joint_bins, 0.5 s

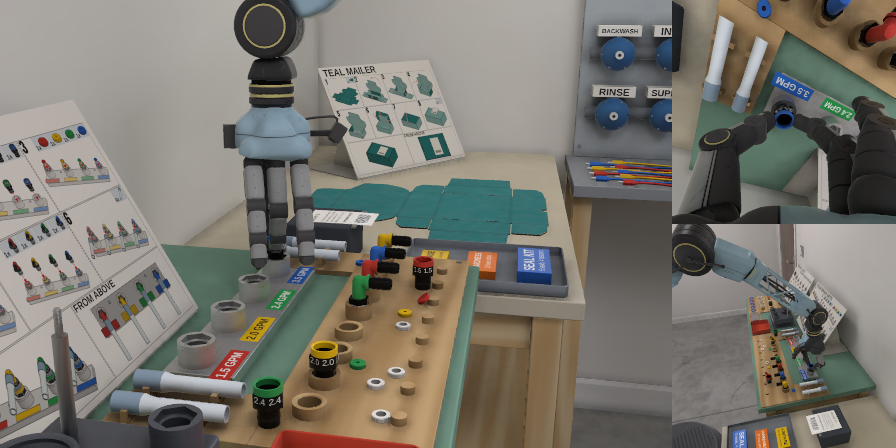R joints 38 57 19 78 -19 48 -107, 775 -348 64, 1 4 -100, -4 100 4, 19, tips 0 -22 175, 30 97 176, 0 20 177, -30 97 176. Torso joints 603. Camera 844 692 375, -14 -95 -28, -99 15 0

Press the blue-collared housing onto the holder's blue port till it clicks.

127 137 126 124 126 123 128 8 128 128 128 128 128 128 128 128 128 128 128 128 128
